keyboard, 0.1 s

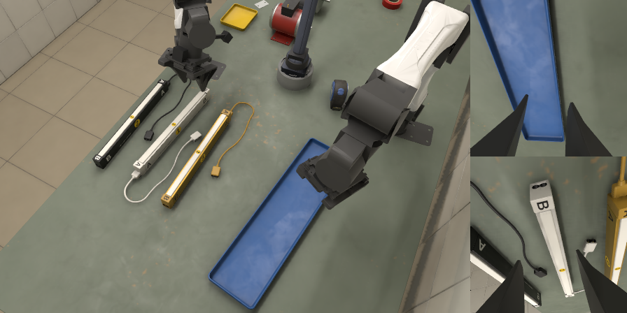R -104 741 707, -21 91 -35, 84 -2 -55, 56. L 196 679 373, -22 97 -5, 57 9 -81, 42. Camera 826, 0 84 54, 100 0 0

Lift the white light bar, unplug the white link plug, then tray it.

R> d7 f2 w7 k1 j1 L> a4 w3 e2
